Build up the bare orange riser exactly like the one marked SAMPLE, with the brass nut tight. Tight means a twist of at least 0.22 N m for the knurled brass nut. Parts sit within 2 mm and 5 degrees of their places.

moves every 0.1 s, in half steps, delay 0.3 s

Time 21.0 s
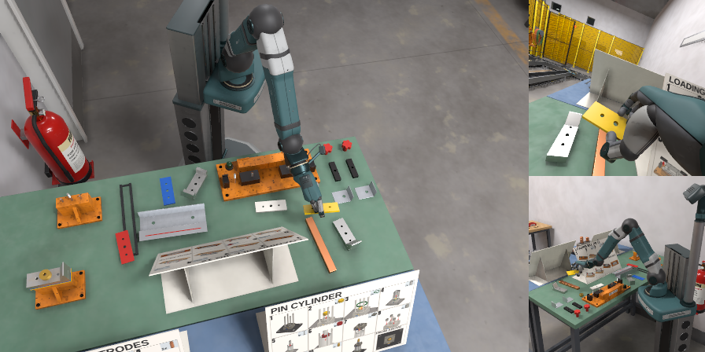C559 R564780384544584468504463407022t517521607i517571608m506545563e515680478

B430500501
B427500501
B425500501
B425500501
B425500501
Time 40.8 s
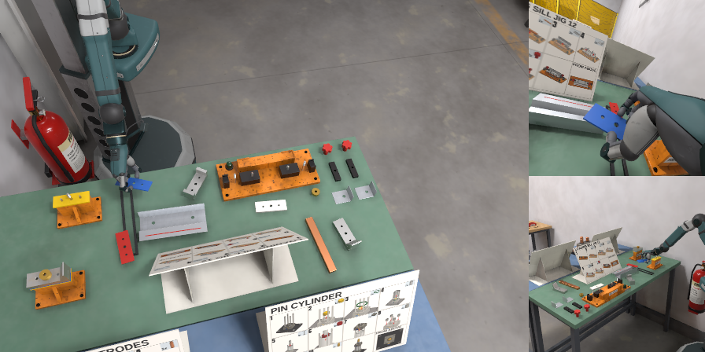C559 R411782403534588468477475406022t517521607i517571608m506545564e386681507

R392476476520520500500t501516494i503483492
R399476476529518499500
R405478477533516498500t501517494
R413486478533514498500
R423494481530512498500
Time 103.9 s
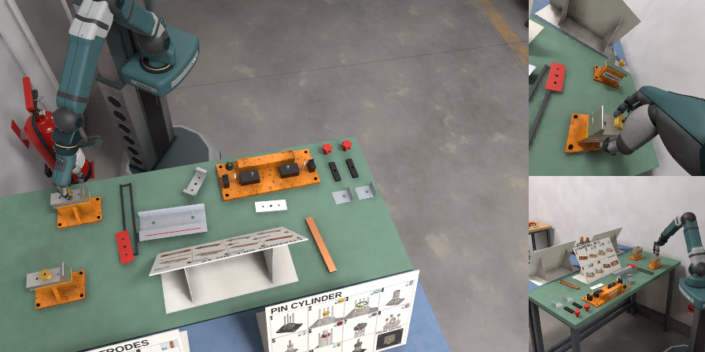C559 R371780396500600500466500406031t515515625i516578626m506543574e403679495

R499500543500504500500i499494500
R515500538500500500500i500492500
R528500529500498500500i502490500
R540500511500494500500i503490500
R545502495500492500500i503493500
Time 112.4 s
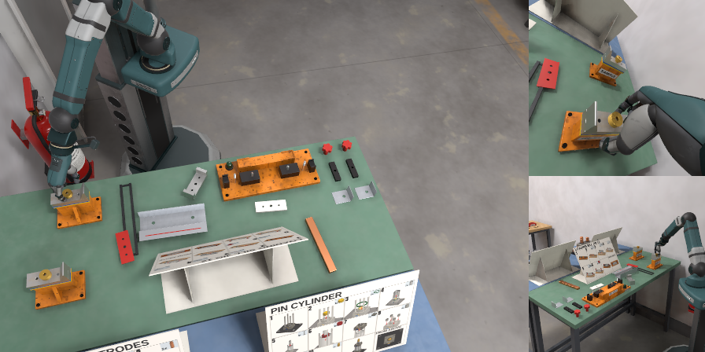C559 R367781397500600500464500407034t515515625i516584626m506543574e402680494

R531500537500498500500i502489500
R546500519500494500500i502491500
R550502501500490500500i501499500
R540500474500490500500i500503500
R524500454500492500500i500504500
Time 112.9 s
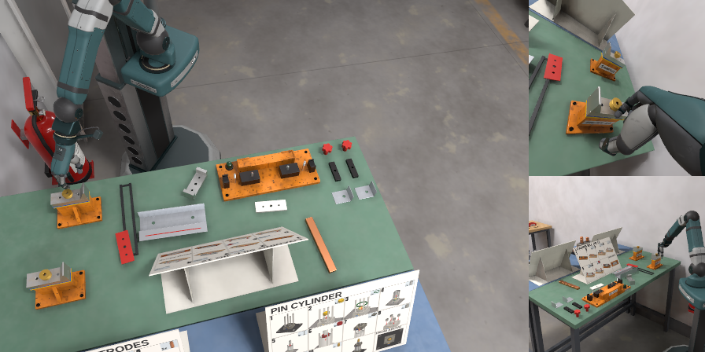C559 R370780406500600499463499407030t515514625i515576625m506543574e403676500

R497500448
R473502458500502500500
R459500477500506500500
R459498497500508500500
R462498515500508500500
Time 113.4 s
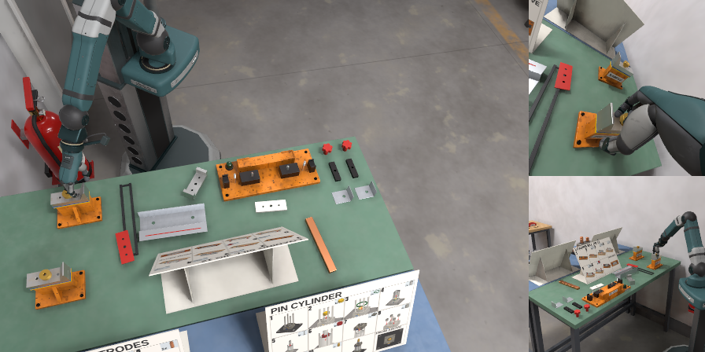C559 R375781398499600500468500405031t515515625i515578625m506543574e404678497

R467500529500508500500
R481500538500506500500
R499500543i499492500
R516500543i500490500
R531500537500498500500i501490500
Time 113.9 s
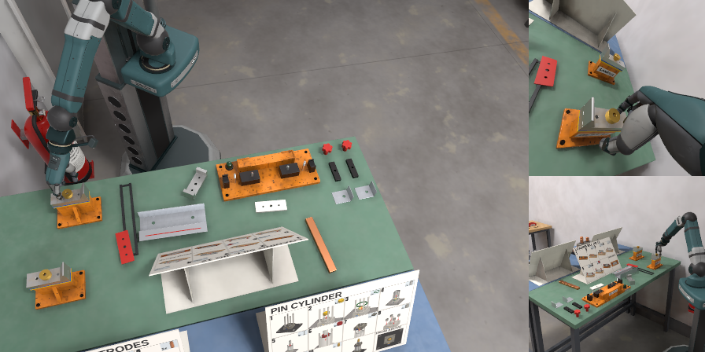C559 R366781399500600500463500407034t515515625i515585625m506543574e401679495

R546500519500494500500
R549500500500490500500i501500500
R540500474500490500500i501503500
R524500454500492500500
R497500448502498499500i500502500
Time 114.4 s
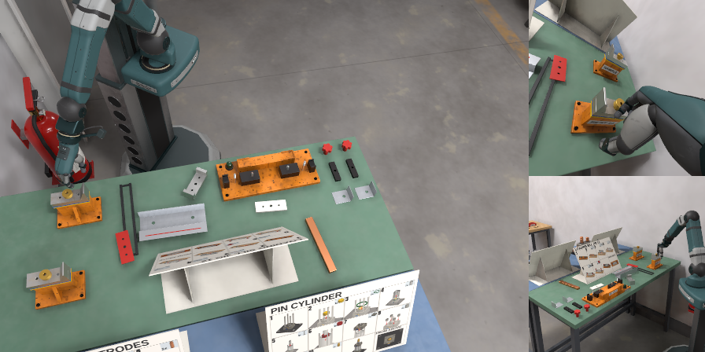C559 R372781407500600499464499407030t515514625i515575625m506543574e404676501

R473500458500502500500
R459500477500506500500
R459500495500508500500
R466500490
R473498483
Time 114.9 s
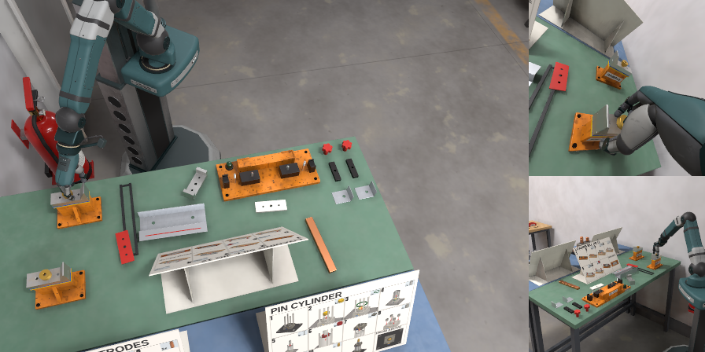C559 R373781396500600500467500405031t515515625i515578625m506543574e404679495

R484498484i499499500
hold
hold
hold
R507502513
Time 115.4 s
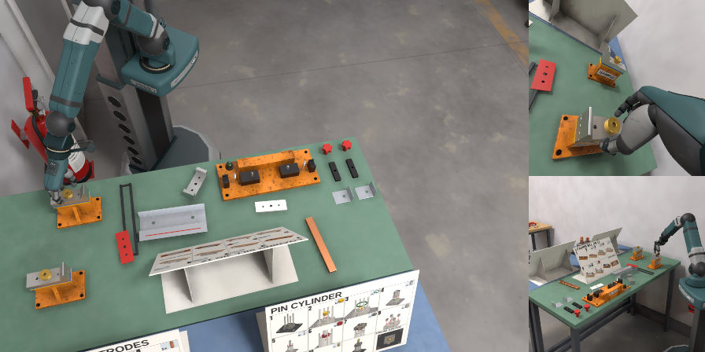C559 R367780393500600500464500407031t515515625i515579626m506543574e401682492

R510502525497500500500
R500500532497504500500
R486500532500506500500
R488502535i500495500
R501502539i501493500
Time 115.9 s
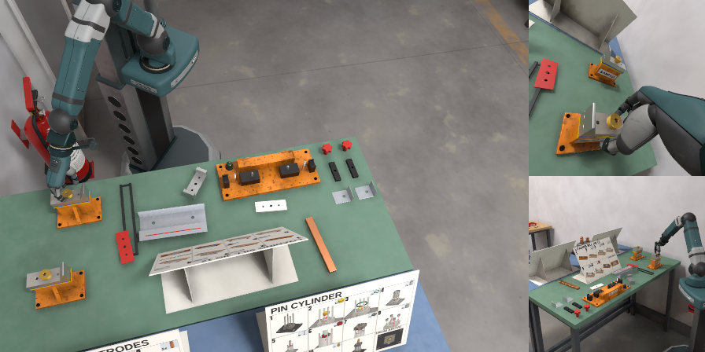C559 R368781396500600499464499407033t515515625i515581626m506543574e401680494

R516502540i501491500
R532500534500498500500i502490500
R546500519500494500500i502492499
R552500500500490500500i501498500
R542502473502490499500i500502500
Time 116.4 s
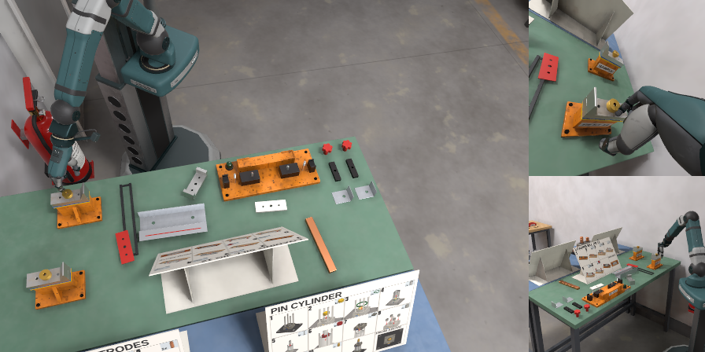C559 R367781405500600499462499408032t515515625i514580626m506543574e402677499

R524500451502492499500i500504500
R494500447
R471500459500502500500i500502500
R459498480500506500500
R461498493500508500500
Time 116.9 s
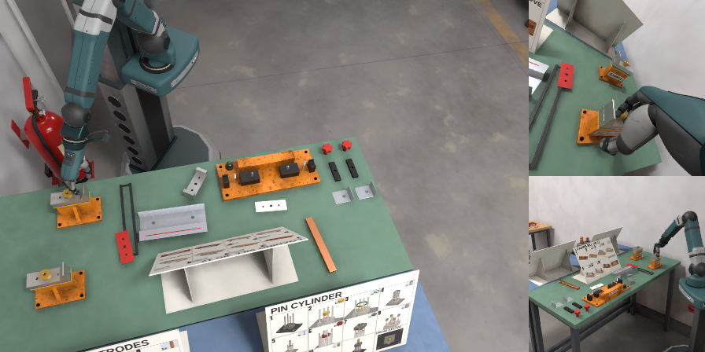C559 R376781400500600499468499405031t515515625i516578625m506543574e405677498

R467500489
R474500481i498498500
R488500484
R497500492i500499500
hold
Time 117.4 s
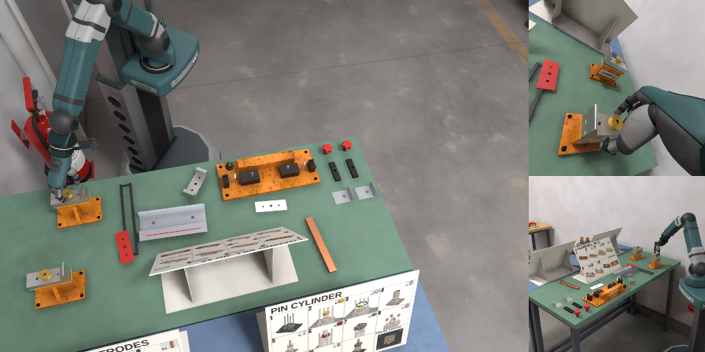C559 R368781395500600500464500407032t515515625i516580625m506543574e401681493

hold
R502500499501488509500
R503500498504476517500
R504500499507472520500
R503502500505472521500
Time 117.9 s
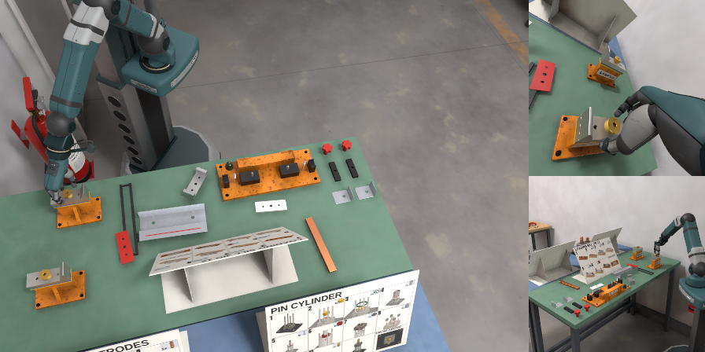C559 R367781393500600500465500406031t515515625i515578625m506543574e401682492

R503502500504472519500
R506500501502472520500
R506500501502474520500
R504500502501476519500
R503500500499484513500
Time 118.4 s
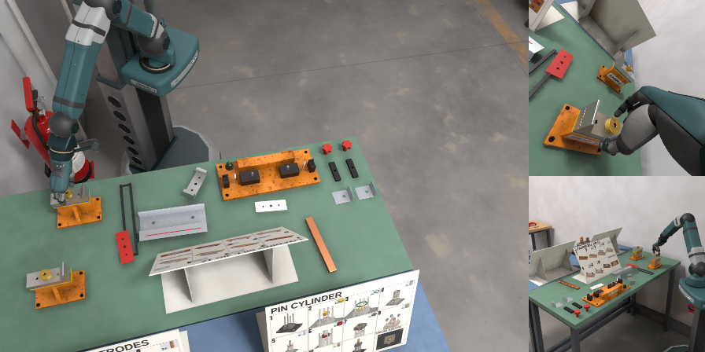C559 R367781393482598502489500401031t515515625i515578625m506543574e401682491

hold
hold
hold
Rt500505500i500495500
hold
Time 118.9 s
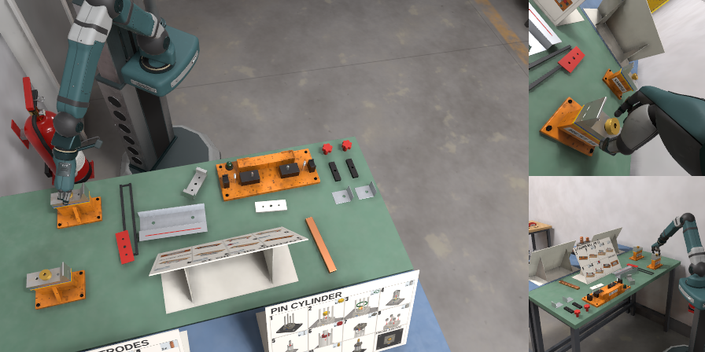C559 R367781393470596498504499400031t515515625i515578625m506543574e402681492

Rt500505500i500495500
Rt500505500i500495500
Rt500504500i500495500
Rt500505500i500495500
Rt500505500i500495500
Rt500505500i500495500
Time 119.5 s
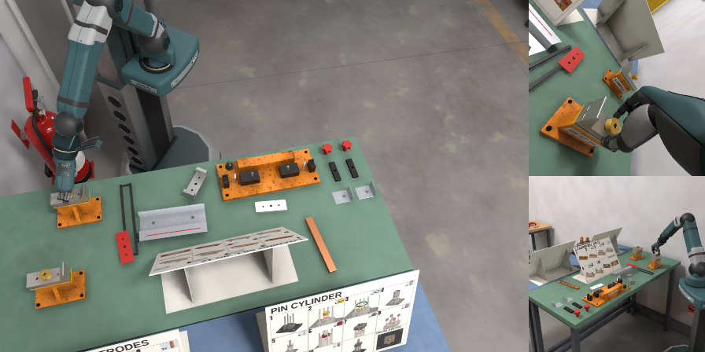C559 R367781393471596498503499400021t515521625i515572625m506543574e402681492

Rt500505500i499500500
Rt500503500i500501500
Rt501513496i502486496m500500499
Rt502525491i504472490m500500497
Rt503534485i506464484
Rm500500497
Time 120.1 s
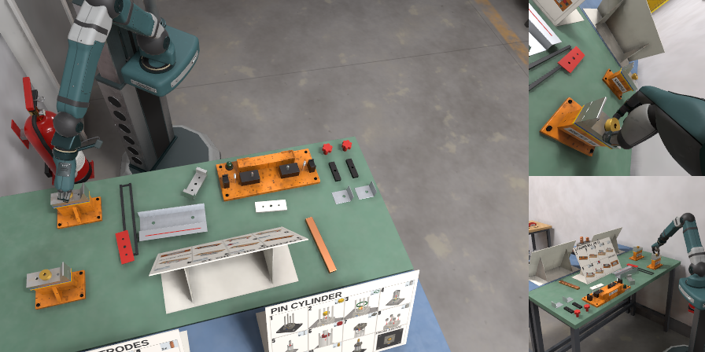C559 R367781393471596498503499400011t515528624i515567625m507543573e402681492

Rt504534485i507465484m500500497
Rm500500497
Rm500500497
hold
Rm500500497
R497498500501506494500
R496498498502516486500m500500497
R493498497500524480500
R493498500499528478500
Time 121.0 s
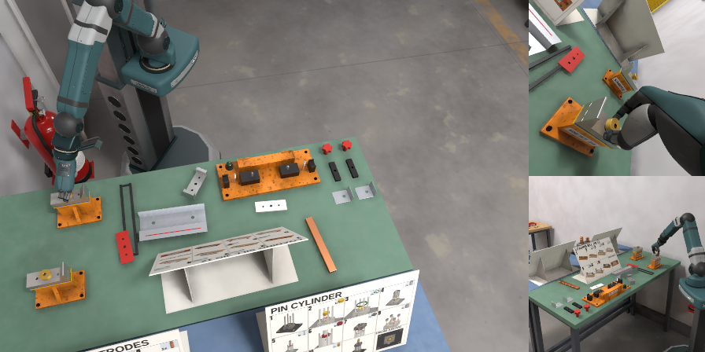C559 R367781393471596498503499400011t515529624i515566625m507543567e402681492

R493498500497530478500t505535485m500501498
R491500501497530478500
R490500503495530479500
R491500504493532480500
R489500505493532480500
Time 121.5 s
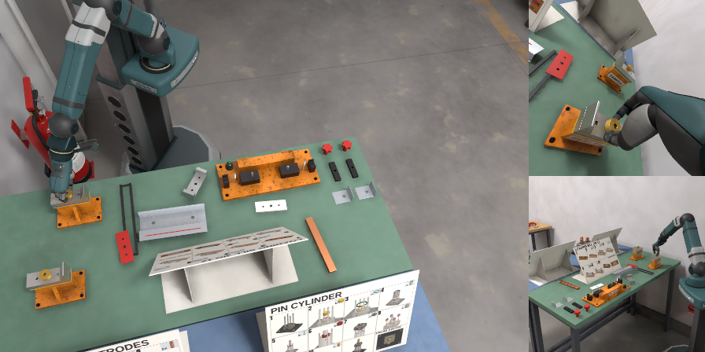C559 R367781393486599502484500401011t514528624i515565625m507544564e401682491

R489500505493532480500
R490500507494524485500
R492500506497514492500
hold
R493500505500502500500
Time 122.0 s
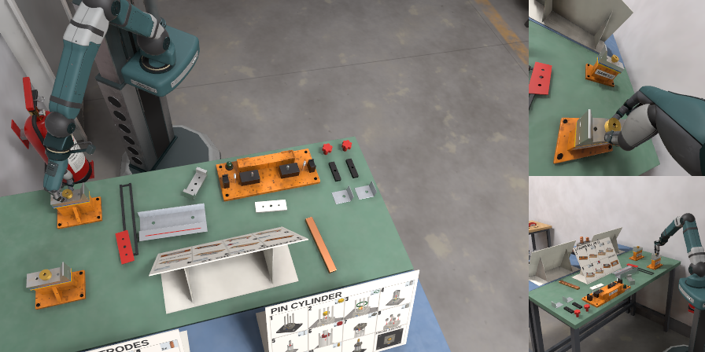C559 R367781393505600498458500409012t513528624i515565625m507544563e400682491

Rt508535485i506466485m500501500
hold
R493500505498508497500
R493500507493520487500
R491500509490528483500
R491502509487530482500
